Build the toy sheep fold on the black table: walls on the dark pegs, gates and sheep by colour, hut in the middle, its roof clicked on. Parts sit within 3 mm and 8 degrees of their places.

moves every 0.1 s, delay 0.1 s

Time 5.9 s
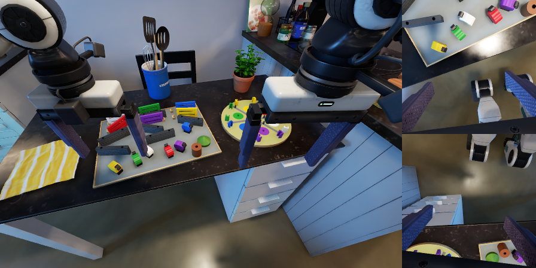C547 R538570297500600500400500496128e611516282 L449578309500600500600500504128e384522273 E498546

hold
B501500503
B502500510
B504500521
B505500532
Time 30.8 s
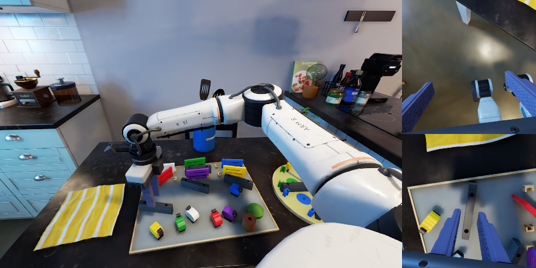C531 R462616337500600500514500599031e536535340 L410584255500600500574500567128e383528185 E458531

R501521500
R500523500
R500517500
R500510500
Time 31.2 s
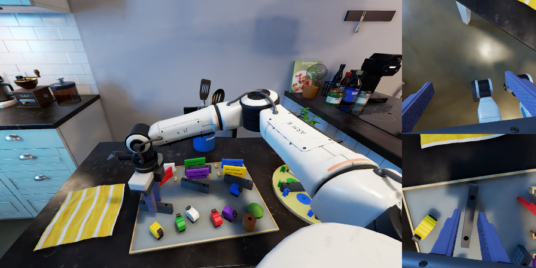C531 R462624336500600500513500599031e535538340 L410584255500600500574500567128e383528185 E458531

R500503500
hold
R500500500500500500469
hold
R500500500
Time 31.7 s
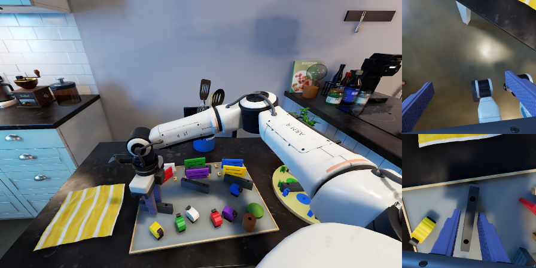C531 R462626336500600500514500599031e535539340 L410584255500600500574500567128e383528185 E458531

hold
hold
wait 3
R500486500
R502472500
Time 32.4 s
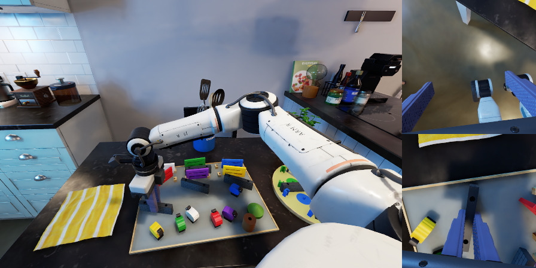C531 R462626336500600500514500599014e534539340 L410584255500600500574500567128e383528185 E458531

R508466500
R517469500500501500500
R531477501500503500500
R543486501500505499500
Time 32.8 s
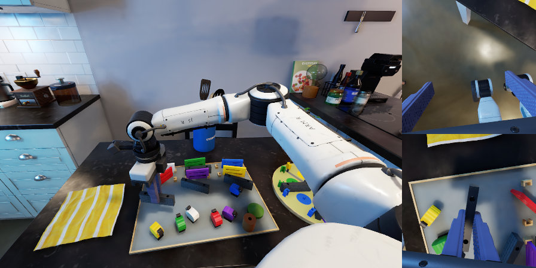C531 R465613337499600500514500599014e540533341 L410584255500600500574500567128e383528185 E458531

R550493501500506499500
R553497501499507499500e552500495
R554499502499508500500e553500490
R554499502500508500500e553505486
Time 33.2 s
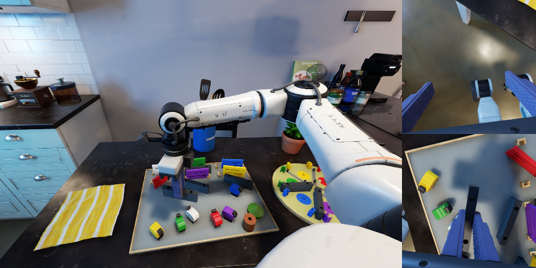C531 R486609337499600500523500597014e561533340 L410584255500600500574500567128e383528185 E458531

R554498501500508499500
R553498501499509499500
R554498501499510499500
R554498502500510499500
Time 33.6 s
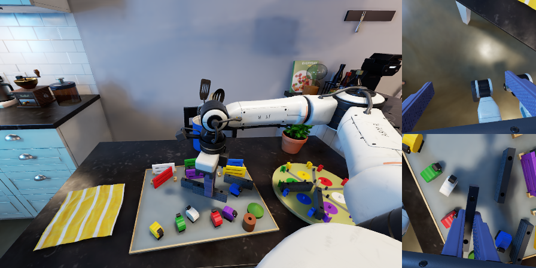C531 R510608338499600500535500594014e585536332 L410584255500600500574500567128e383528185 E458531

R554498502500510499500
R553499501500510499500
R553499501500510499500
R554498502500511499500
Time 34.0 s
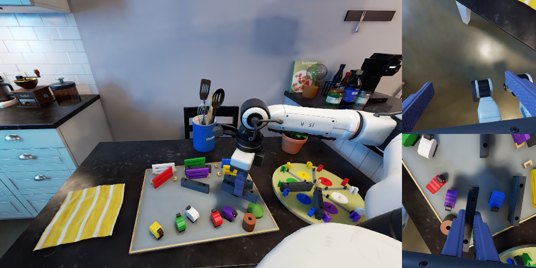C531 R534607338499600500549500587014e606543316 L410584255500600500574500567128e383528185 E458531

R554498502500511499500e527519456
R554498502500510499500e521519457
R553499501499510499500e517510460
R553499501499510499500e517496459
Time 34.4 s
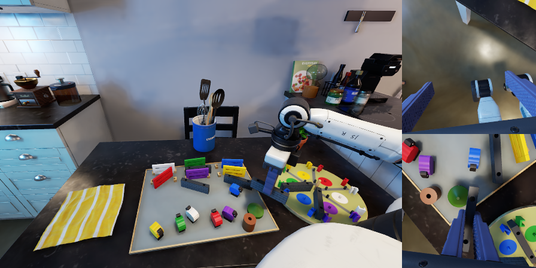C531 R557606339499600501562500578014e618552296 L410584255500600500574500567128e383528185 E458531

R554498502500510499500e513492462
R554497502500509499500e510489466
R553498502500509499500e508488468
R553498502500509499500e505494473
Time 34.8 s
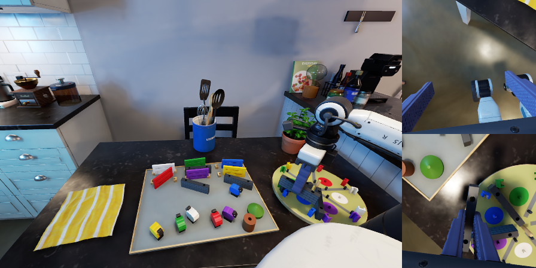C531 R578606340499600500572501569014e624549279 L410584255500600500574500567128e383528185 E458531

R554498502501508499500
R553499501500507499500
R551502501500506499500
R547507502500505500500e500503492
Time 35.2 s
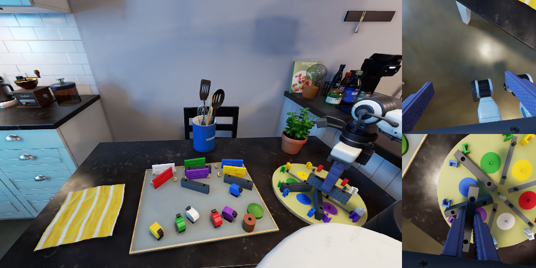C531 R605605341500600500581500558014e626548269 L410584255500600500574500567128e383528185 E458531

R536517501500503500500
R523526501500502499500
R510528500
R503525500
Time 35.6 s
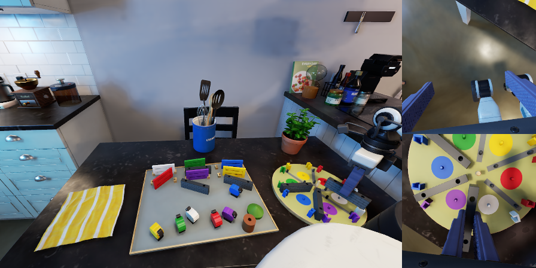C531 R620611341499600500584501554014e626549267 L410585255500600500574500567128e383529185 E458531

R500514500e500506499
R499504501
hold
hold
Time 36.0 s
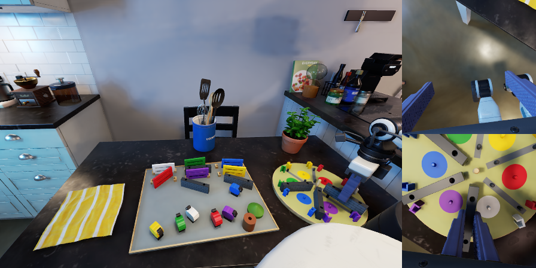C531 R622618341500600500584500554014e626550266 L410584255500600500574500567128e383528185 E458531

R500502500
R500504500
R500505500
R500508500
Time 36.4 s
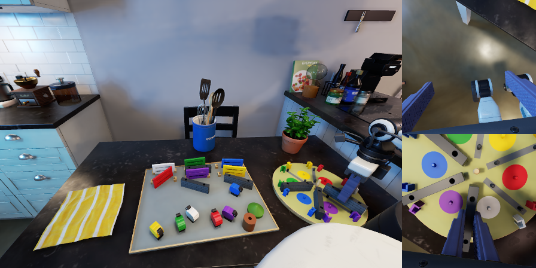C531 R622619341500600500584500554014e626550266 L410584255500600500574500567128e383528185 E458531

R500512501
R500514500
R500510500
hold
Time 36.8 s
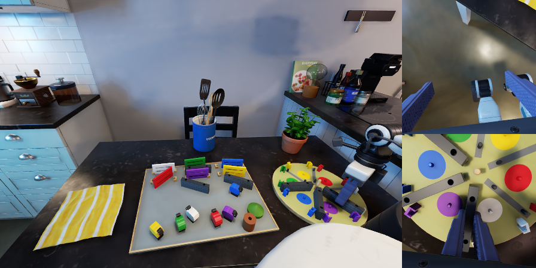C531 R622623342500600500584500554014e626551267 L410584255500600500574500567128e383528185 E458531

hold
R500503500500500500510
R500501500
R500500500
hold
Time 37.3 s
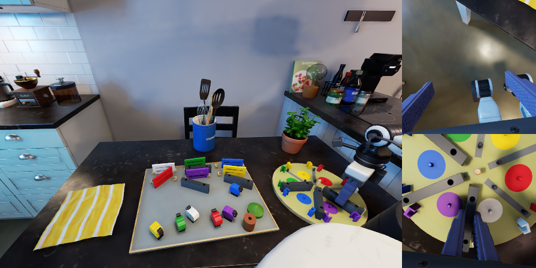C531 R622623342500600500584500554014e626550267 L410584255500600500574500567128e383528185 E458531

hold
hold
hold
R500487500e500499498
R497474500500500500507e500498500
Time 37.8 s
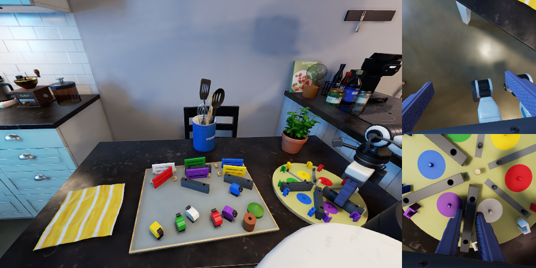C531 R621623341500600500584500554024e626550266 L410584255500600500574500567128e383528185 E458531

R485472502500499500500
R472478504500498500500
R460486506500496500500
R451492507500494500500e498499521
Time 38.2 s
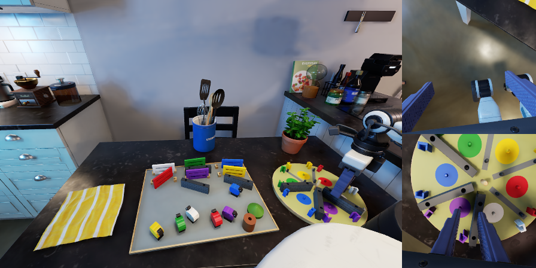C531 R613612343500600501583499555031e626549268 L410584255500600500574500567128e383528185 E458531

R447496508499493500500e497502526
R446499509500492501500
R446500508500492501500
R446499508500491501500
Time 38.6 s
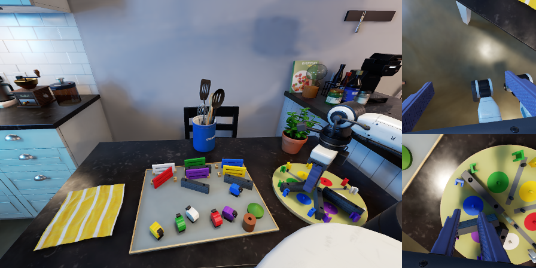C531 R590610346500600500576499564031e625549278 L410584255500600500574500567128e383528185 E458531

R446499508500490501500
R446499508500490500500e485498541
R446499508500490500500
R446499509500490501500
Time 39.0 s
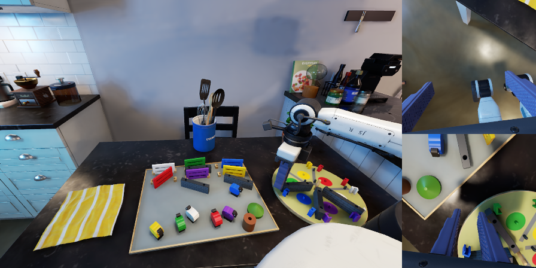C531 R566610350501600500566499575031e620546294 L410584255500600500574500567128e383528185 E458531

R447499508500490501500
R447499508500490501500
R446499508500490501500
R446499509500490500500
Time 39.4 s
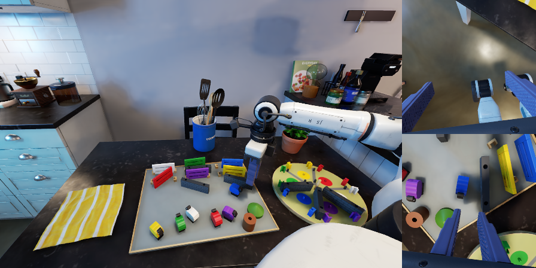C531 R545609353500600500555500583031e609543313 L410584255500600500574500567128e383528185 E458531

R446499509500491500500
R446499508500491501500e458492531
R446499508501492501500e457490527
R447500508501493501500
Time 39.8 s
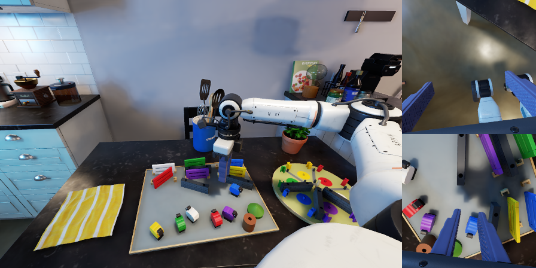C531 R518610356500600499541500591031e591541329 L410584255500600500574500567128e383528185 E458531

R450504508500494501500
R456509507500495501500
R468514505501497501500
R481517503501498500500
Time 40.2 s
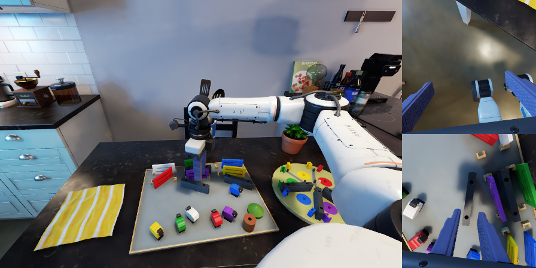C531 R497612359500600499534500594031e571539338 L410584254500600500574500567128e383528185 E458531

R492511502
R498504501
R501500500
hold
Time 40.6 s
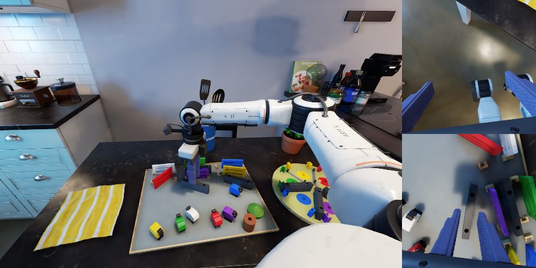C531 R494616360500600500532500595031e565540340 L410584255500600500574500567128e383528185 E458531

R500502500
R500511501
R500520500
R500522500
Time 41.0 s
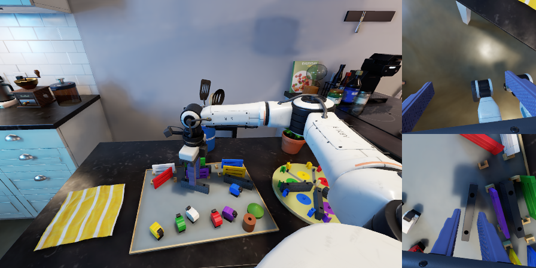C531 R494619360500600500532500595031e566541340 L410584255500600500574500567128e383528185 E458531

R500518500
R500510500
hold
hold
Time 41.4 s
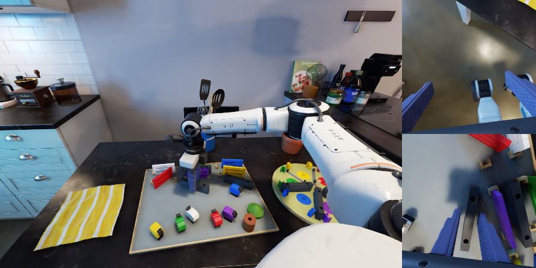C531 R494626360500600500532500595031e565544340 L410584255500600500574500567128e383528185 E458531

R500500500500501501469
hold
R500500500500500500500
hold
hold
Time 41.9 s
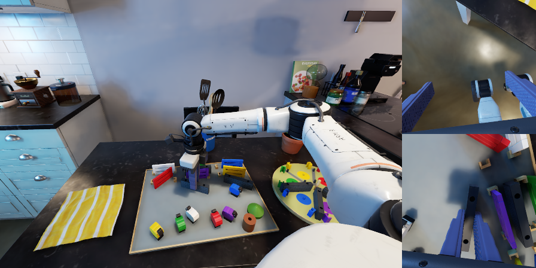C531 R494626360500600500533500594014e565544340 L410584255500600500574500567128e383528185 E458531

hold
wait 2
R501486500
R502472500
R509467501500501500500
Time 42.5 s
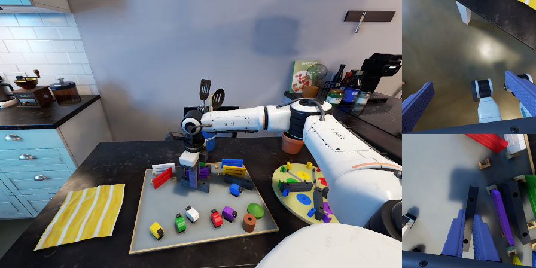C531 R494622360499600500533500594014e566543339 L410584254500600500574500567128e383528185 E458531

R519470502500502500500e517489495
R533479504499504500500e528492491
R545487506499507500500e537496486
R552494507500508500500
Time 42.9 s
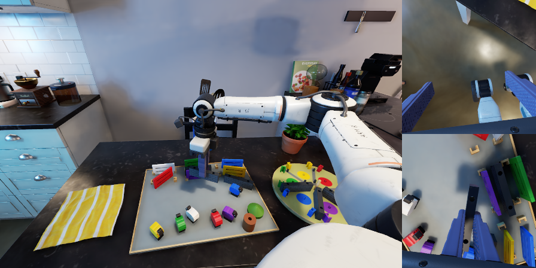C531 R502611361499600500536500593014e574539337 L410584255500600500574500567128e383528185 E458531

R554497507500509499500
R554498507500510499500
R554499508500511499500
R554499508500512499500
